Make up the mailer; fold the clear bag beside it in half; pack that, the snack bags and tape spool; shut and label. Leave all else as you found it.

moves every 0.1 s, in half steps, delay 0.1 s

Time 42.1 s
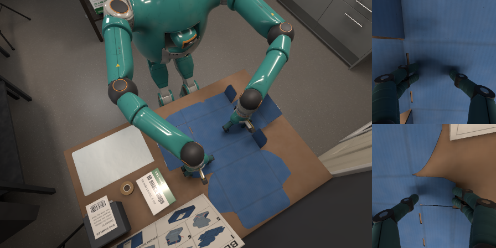C566 R513695287516599503410516458066t500461645i512544647m488544647e449632334 L557697332502600499409501458060t500539645i512462647m488462646e590631398

R512466501i500490499m500491500
R516456502i500489499m500490499 Li500502500
R514458502i500489499m500489499
R487496488i500499500m500488499 Lt500502501
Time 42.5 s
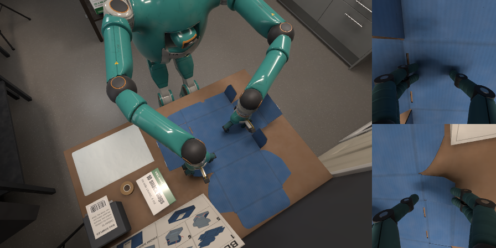C566 R514688287516599503411516458062t500461645i512537646m488543647e450628334 L557697332502600499409501458060t500539645i512462647m488462646e590631398

R459538474i500503500m500489499 Li500501500m500502502
R465558478i500504501m500498500
R492556492m500504500
R504536499m500506500 Lm500502502
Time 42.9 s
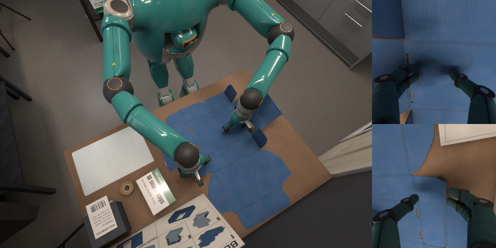C566 R509692284517599504411517458056t500461645i512536646m488532646e446630333 L557697332501600499409501458060t500539645i512462646m488462646e590632398

Rm500504500
R501504496
hold
hold
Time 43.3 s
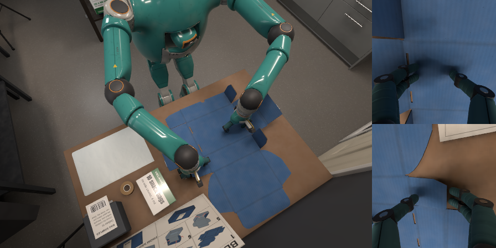C566 R509696284517599504411517458060t500461645i512538647m488537646e446633334 L557697332501600499409500458060t500539645i512462646m488462646e590632398

R510504501
R519504505m500501501
R523502508 Li500500501
R523500508
